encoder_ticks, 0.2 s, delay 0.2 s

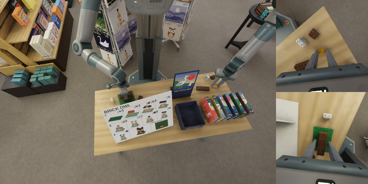R joints 28 29 -63 102 -142 90 125, 455 -139 52, 0 0 -100, -91 -41 0, 49. L joints 43 78 -109 98 -124 30 -150, 279 573 20, 0 0 -100, 20 98 0, 31. Torso joints 918. Base. Camera 863 58 910, -46 -10 -88, -12 99 -5
2369,2378,1330,3212,430,3071,3475,49,2539,2938,810,3166,635,2388,346,31,918,0,0,2048

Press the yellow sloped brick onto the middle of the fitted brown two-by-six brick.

2374,2381,1334,3231,436,3090,3482,49,2540,2937,810,3165,641,2388,341,21,918,0,0,2048
